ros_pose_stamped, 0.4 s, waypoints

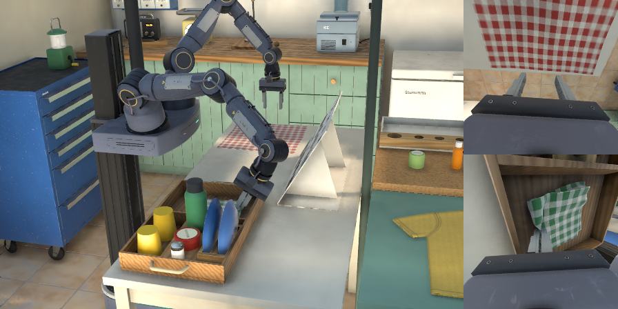R 497 -458 34, -49 0 -87, -87 0 49, 2. L 420 376 92, 0 0 -100, -100 3 0, 60. Base. Camera 929 -1923 844, -27 88 -38, 96 28 -4
right_pose: {position: {x: 0.4968, y: -0.4580, z: 0.0340}, orientation: {x: 0.685, y: -0.684, z: -0.178, w: 0.177}}
right_gripper: {position: 0.0024}
left_pose: {position: {x: 0.4200, y: 0.3762, z: 0.0923}, orientation: {x: 0.698, y: -0.716, z: 0.000, w: 0.001}}
left_gripper: {position: 0.0603}
base: {forward: 0.0000, left: 0.0000, turn_left: 0.000}

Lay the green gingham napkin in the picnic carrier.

right_pose: {position: {x: 0.4966, y: -0.4586, z: 0.0340}, orientation: {x: 0.684, y: -0.684, z: -0.178, w: 0.178}}
right_gripper: {position: 0.0164}
left_pose: {position: {x: 0.4200, y: 0.3763, z: 0.0922}, orientation: {x: 0.698, y: -0.716, z: 0.001, w: 0.001}}
base: {forward: 0.0000, left: 0.0001, turn_left: 0.000}
